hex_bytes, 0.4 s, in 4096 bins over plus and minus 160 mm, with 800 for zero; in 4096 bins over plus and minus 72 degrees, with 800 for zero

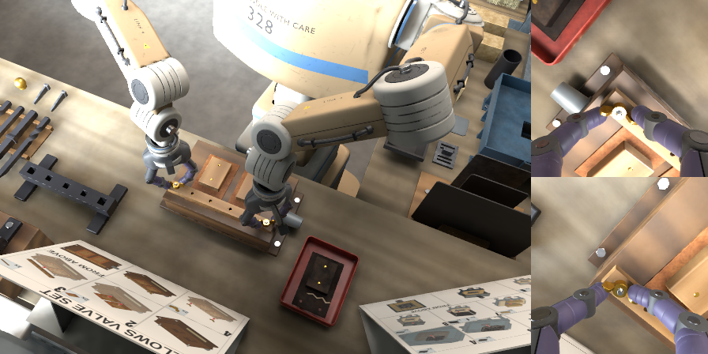R -166 877 472, 0 100 0, 96 0 29, 17, tips 0 -18 146, 0 15 146. L 32 877 384, 0 100 0, -93 0 -37, 22, tips 0 19 147, 0 -19 147. Base. Camera 984, 3 87 49, 100 -4 0

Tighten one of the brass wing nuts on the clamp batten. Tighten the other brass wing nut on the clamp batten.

7F97FE7FF8008028D7E098008008008008008008008008008008028D9F228007F47FF8008117FD800800800
